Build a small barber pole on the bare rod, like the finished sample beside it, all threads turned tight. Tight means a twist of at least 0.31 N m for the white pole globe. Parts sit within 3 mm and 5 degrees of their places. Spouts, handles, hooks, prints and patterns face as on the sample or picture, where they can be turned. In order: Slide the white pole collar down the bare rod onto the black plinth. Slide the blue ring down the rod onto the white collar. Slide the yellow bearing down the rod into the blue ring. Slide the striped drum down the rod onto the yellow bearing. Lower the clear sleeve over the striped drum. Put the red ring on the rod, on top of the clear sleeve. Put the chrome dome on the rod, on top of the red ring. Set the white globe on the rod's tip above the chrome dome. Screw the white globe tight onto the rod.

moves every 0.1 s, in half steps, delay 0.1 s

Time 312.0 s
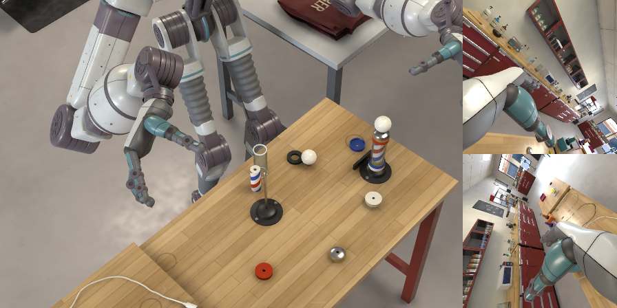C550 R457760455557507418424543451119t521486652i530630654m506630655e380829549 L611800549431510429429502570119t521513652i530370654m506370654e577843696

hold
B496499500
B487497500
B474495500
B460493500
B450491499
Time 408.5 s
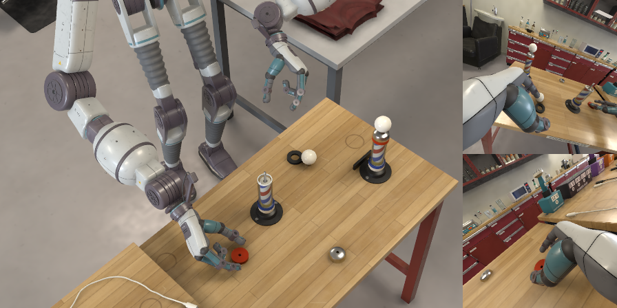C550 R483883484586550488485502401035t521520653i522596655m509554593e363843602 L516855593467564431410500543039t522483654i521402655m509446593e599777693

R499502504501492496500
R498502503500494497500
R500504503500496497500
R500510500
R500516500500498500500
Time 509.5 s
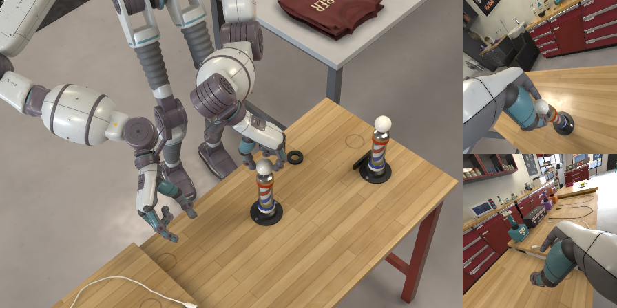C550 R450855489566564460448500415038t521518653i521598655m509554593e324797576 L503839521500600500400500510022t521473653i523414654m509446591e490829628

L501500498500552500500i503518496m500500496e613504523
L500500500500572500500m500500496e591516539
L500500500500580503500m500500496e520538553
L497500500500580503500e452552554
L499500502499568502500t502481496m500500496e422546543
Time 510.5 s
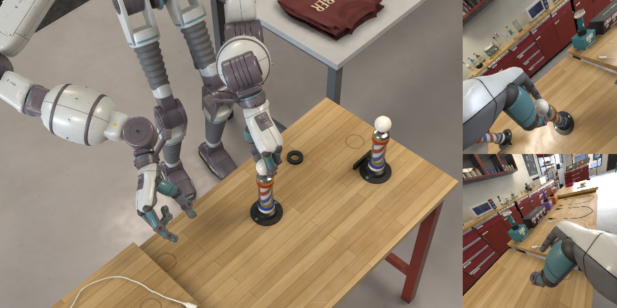C550 R449854489566564460448501415038t521518653i521598655m509554593e324797576 L502839521500600501447500585021t521472653i523414655m509446580e491840642

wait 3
L501502498
hold
hold
L501500498t502483496i502516496m500499499
Lt501492499i501507499
L500498500t500501500i500499500m500501500
Lm500501501
Li500499500
L500500500500498500500t500501500
L500500500500484500500t500501500i500498500e511498496
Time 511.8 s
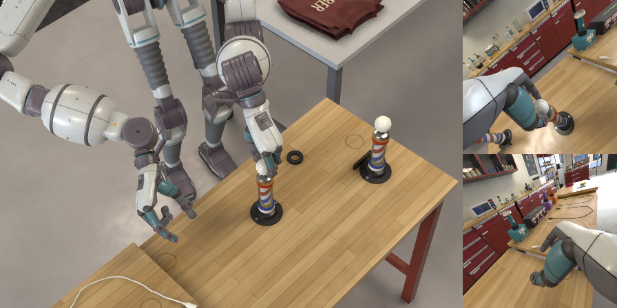C550 R449855489566564460448501415038t521518653i521598655m509554593e324797576 L503839521500600500447500585025t521474653i523412655m509445579e491840642

L500502500500464500500t500496500i500503500m500500513e528492489
L503502500500442500500t501489498i501510498m500501511e544480476
L501500498500426500500t501482497i502517496m500500505e549464459
L501500498500420500500t502481496i502518496m500500496e546452447
L503498500500420500500t502481496i502518496m500500496e526448442
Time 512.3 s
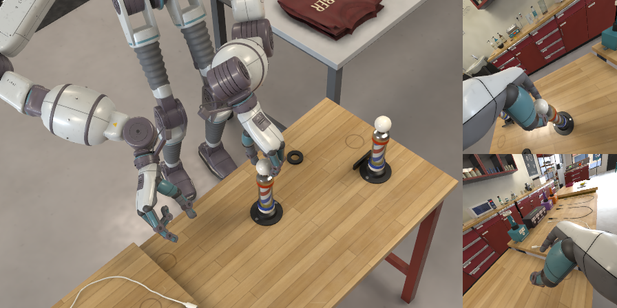C550 R449855489566564460448500415038t521518653i521598655m509554593e324797576 L503839521500600500418500557022t521472653i523414654m509446590e499836637

L503498500500434500500t503481496m500500496e458468456
L501498498502452501500m500500496e405488473
L499498502502474501500t503479496i502515496e425496486
L499498502501492498500m500500496
hold
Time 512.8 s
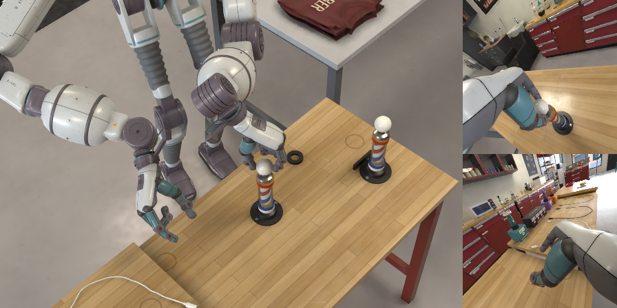C550 R449855489566564460448501415038t521518653i521598655m509554593e324797576 L503839521499600500400499508022t521472653i523414655m509446582e490829628

Lt502487497i501512497m500499497
L500500500500504500500t502488498i501510498
L500498500500518500500t502485497i502512497m500498499e537504508
L500498500500536500500t502487498i502511498e579506515
L503498500500556500500t501490498i501510498e616504526
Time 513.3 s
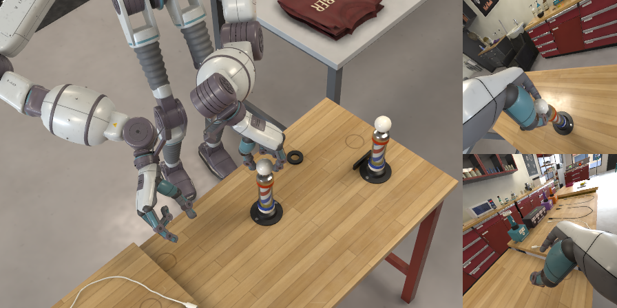C550 R449855489566564460448501415038t521518653i521598655m509554593e324797576 L503839521500600500401500514022t522472653i522414655m509445579e492830629

L501500498500574500500t501488498i501511498e585518540
L500500500500580503500t501485497i502513497e513540553
L497498500500578503500t500481496i502515496e447552553
L498498499499566502500t500480496i502517496e420542542
L500498500497550500500e418528528
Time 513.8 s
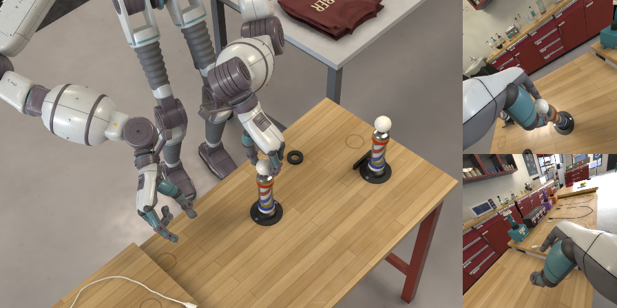C550 R449855489566564460448501415038t521518653i521598655m509554593e324797576 L503839521500600501428499570023t522472653i523414655m509444579e503836639

L502500501498526499500e446514514
L500500500498508499500
Lt500483496i502515496
Lt500486497i502513497
Lt500488498i501511498
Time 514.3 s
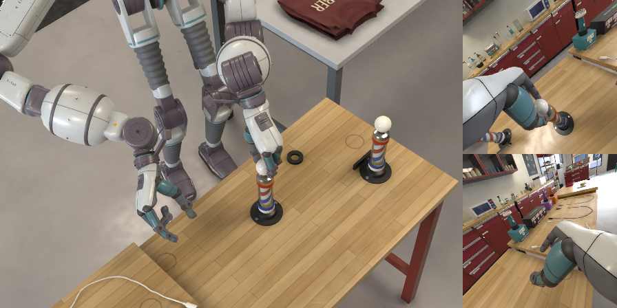C550 R449855489566564460448501415038t521518653i521598655m509554593e324797576 L502839521500600500446500584023t522472653i522414655m509444579e491840643

L500496500t500495499i500504499
Lt500499500i500499500
L502496501t500501500
hold
L500498500t500501500i500499500
Lt500502500i500498500
L500502500500486500500t500506500i499493500m500501503e508496496
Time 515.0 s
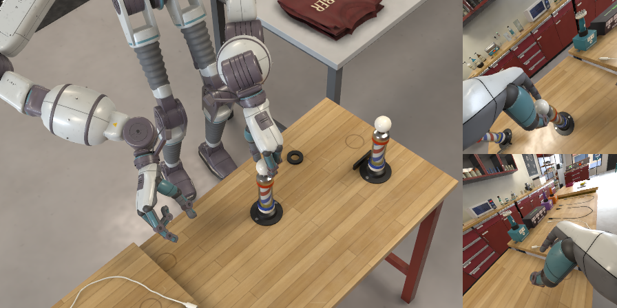C550 R449855489566564460448501415038t521518653i521598655m509554593e324797576 L503838521500600500446500584026t522474654i522412655m509444579e491840642

L500502500500466500500t499497500i500502500m500502514e526490489
L500502500500444500500t499493500i500506500e542480474
L501500498500428500500t500493500i501506500e549466459
L501500498502420501500t500498500i500501500e546452447
L503498500502420501500t501493498i501507498m499500500e529446442
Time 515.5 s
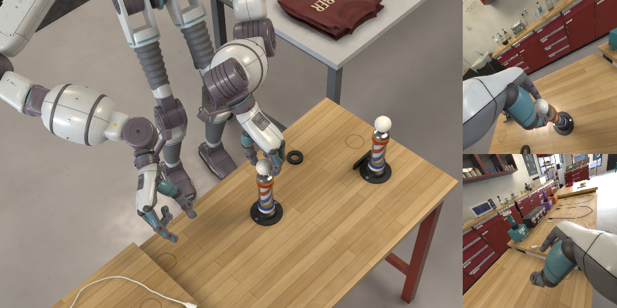C550 R449855489566564460448500415038t521518653i521598655m509554593e324797576 L503839521500600500414500552024t521473654i522412655m509446592e499836638

L503498500500434500500t502485497i502514497m500500496e461468455
L500498500500452500500t503479495i502519495e401490472
L497498500503472500500t504477495i502515496m500500496e417496484
Lt504477495i502516496m500500496
Lt504479495m500500496
